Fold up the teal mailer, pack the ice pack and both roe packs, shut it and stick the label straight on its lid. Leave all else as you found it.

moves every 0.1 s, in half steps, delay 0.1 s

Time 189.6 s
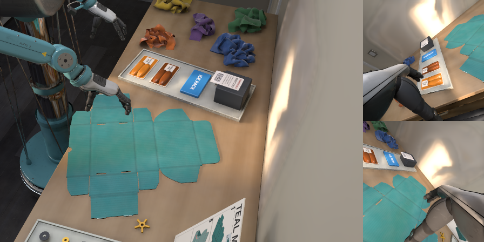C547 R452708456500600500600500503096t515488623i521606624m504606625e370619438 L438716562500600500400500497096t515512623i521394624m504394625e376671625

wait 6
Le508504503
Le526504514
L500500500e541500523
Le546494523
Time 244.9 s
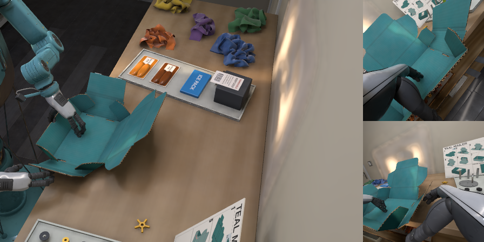C547 R406737420524557579596496474090t515494624i521599625m504599625e303723395 L410751475491599504409490539096t515512623i521394624m504394625e382724552

R603498523505502515500e616514508
R601514517506504522500
R595528511507508525500
R576536507510506526500t501501500 Lm500506502
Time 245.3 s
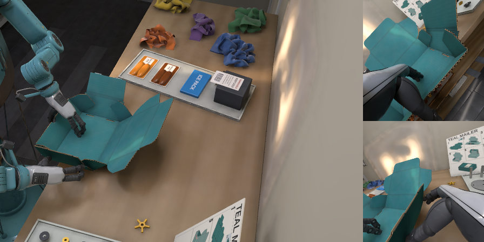C547 R425737424518556581596508473091t514494624i520599625m504599625e322724396 L410751475491599504409490539096t515512623i521394624m504394625e382724552

R553534509513502527500
R539532508514498525500
R534532511513494523500t502504501 L496516506504502509500
R526522514509486515500t503504501 L498516510503514507500m501505502
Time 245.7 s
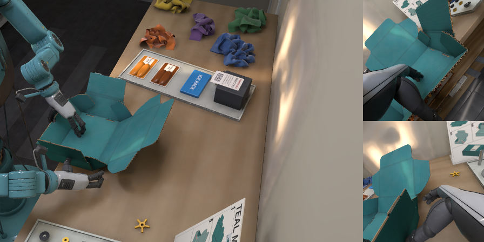C547 R437744426508551586592529474092t514492624i521599625m504599625e338722398 L410751475491599504409490539096t515512623i521394624m504394625e382724552

R519512518505478506500 L501516517503526507500
R516506519501472502500 L503516521502534508500
R512502521500472500500t504504501 L503516521502536508500
R495498518501482493500t503504502 L504516518503536507500
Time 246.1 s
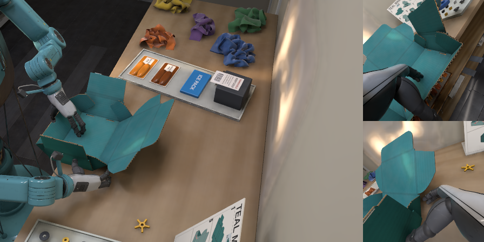C547 R440747429491547588593536490091t514493624i521599625m504599625e350718399 L411751477492600505416491553096t515512623i521394624m504395625e384722558

R474492514500496485500 L506516517503536507500
R464490512497502479500t503503501 L508516518503538505500m501503502
R465486514497500479500 L508516518503538505500
R471488513498498481500t501499500i500497501m500498501 L510516517503536507500t499499500
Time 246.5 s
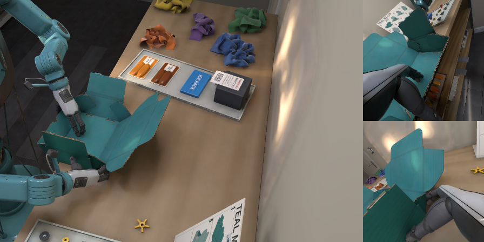C547 R436745432489548587596527497088t515497626i521601625m504599625e347720399 L413752480495600506432492573096t516513623i521394624m503396626e387719565

R475490514499496483500t500501500i500494501m500497500 L511518515505536506500m502501501
R477490513499496483500t500504501i500492502m500496500 L513518514504538505500m502500501
R481492511498496486500t500506501 L514518516504538505500
R489494510498496492500t501502500i501496501m500499500 L515518513503538505500t498499500m501497500
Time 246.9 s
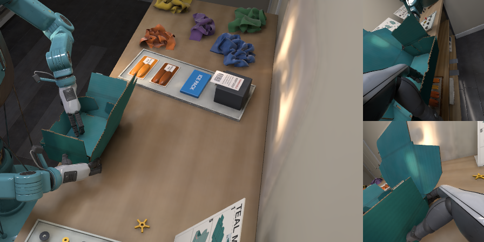C547 R431743434494551586599514498084t515499626i520598626m504596625e339723399 L415752483498600507453493588096t516513623i521394624m504398626e390715570

R496498506 L514518511504536505500t498499500m501496500
Rt501497499i501498500 L509518509504524505500t498499500m501495500
Rt501496499i501499500 Lm501493500
Rt501495499m500501500 L500516504t499499500m500493500
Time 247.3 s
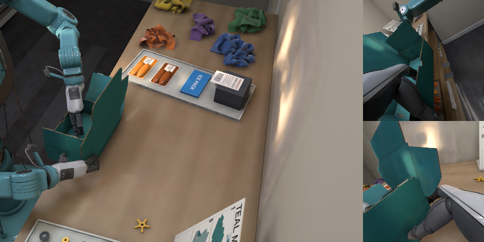C547 R430742435495552585599511500081t514501626i520597626m504596625e337724399 L418752484500600505475495597096t515512623i521394624m505398626e393711574

Ri501499500 Lt499499500m500492500
Rt501496500i501499500 Lt499498500m500492500
Lt500497500m499491500
Ri501499500 Lt500496500m499490499
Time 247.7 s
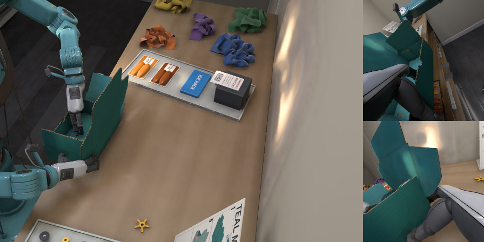C547 R430742435494552585599511500086t513497625i520598625m504597625e337724399 L418752484500600505475495597096t515510623i521394624m505397626e393711574

Lt500498500
Rt502502500i500498500e502512523 Lm499490499
Rt502503500i500497501m500499500e507518543 Lm499490499e508496494
Rt502502500e508518547
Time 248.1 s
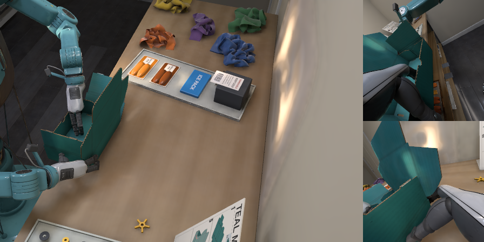C547 R429742435494552585599511500087t513495625i521599625m504597625e338726404 L418752484499600505475495597096t516508623i521394624m504395625e394710574

Rt502501500i500498501 Lm499491500
Rt502500500
Rm501500500
Rt501499500i500499500
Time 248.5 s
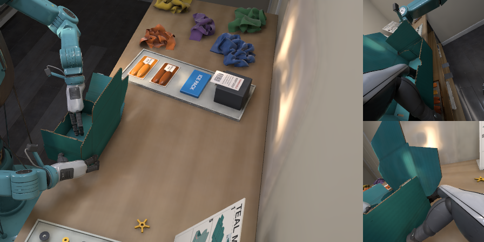C547 R429742435495552585599511500088t514495624i521599625m504597625e338727407 L418752484499600505475495597096t516508623i521394624m504392625e394710574

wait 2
Lm500495499
Lm500496500
Rm499500500 Lm500497500
Lm500498500
hold
Lt500500501m500499500
Lm500500501
Lt500499500
Rt502499500 Lm499501502
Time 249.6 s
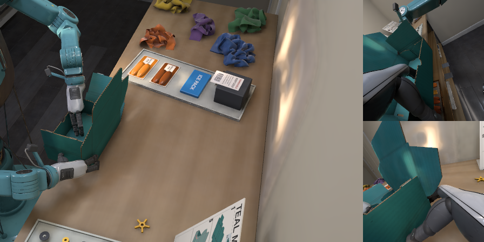C547 R429742436494552585599511500089t513494624i521599625m504597625e338727407 L418752484499600505475495597096t516508623i521394624m504391625e394710574

Lm499502502
hold
Lm500502501
Lm500502501
Lm500503501
hold
Lm500504501
hold
hold
Lm500505502
hold
hold
Lm500506502
hold
Lm500507502
hold
hold
Lm500507502
Lm500508502
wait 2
Lm500509502
hold
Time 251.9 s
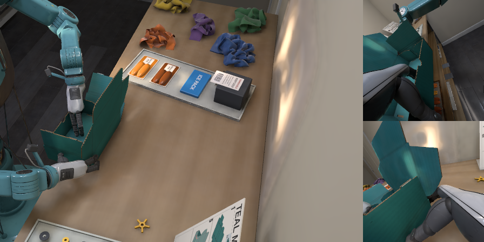C547 R429742435494552585599511500090t514494624i521599625m504597625e338727407 L418752484499600505475495597096t516508623i521394624m504393625e394710574

hold
hold
hold
Lm500510502
Lm500510503
hold
Lt499500500
Lm500510502
hold
Lm500510502
hold
hold
Lm500511502
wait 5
Lm501511501
hold
R499500503
R492498502500504504500 L499514507509502505500m500511502
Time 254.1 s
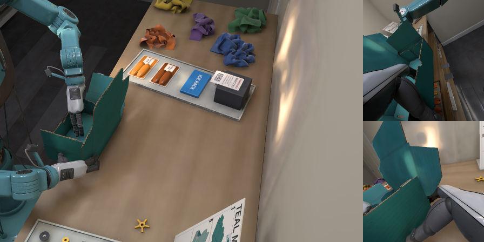C547 R429742436494552585599511500090t514493624i521599625m504597625e338727407 L419752484499600505475495597096t516508623i521394624m504394625e394710574

R487496501502508510500 L499514507509506505500
R494494501506506522500 L501514506509506505500
R502490499508502532500 L502514508508506503500
R508488498510502535500
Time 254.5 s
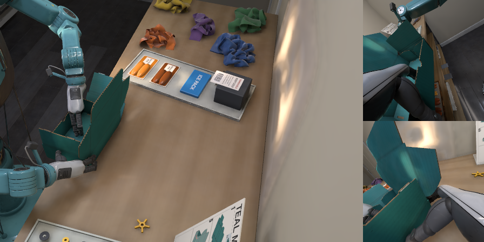C547 R428741436492549587598521497091t514493624i521600625m504599625e337727406 L419752484499600505478495598096t516508623i521394624m504395625e395710574

R508488498510502535500 L501514506m500508502
R507490501509510533500e528490503
R508492503509518529500 Lm499507502
R504494509507526519500t501501500
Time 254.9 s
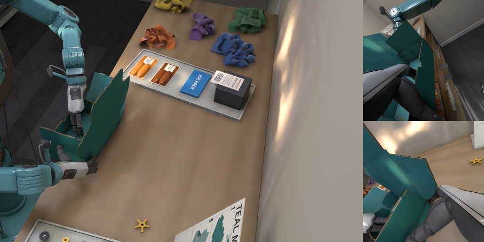C547 R429738436485539591589545495091t514493624i521599625m504600625e344724405 L419752484500600505479495598096t516508623i521394624m505396625e395709574

R501498511503532507500 Lm499506502
R498502514499536498500
R497506517497536493500 Lm499505502
R495508518492532488500e443522524 Lm499503502
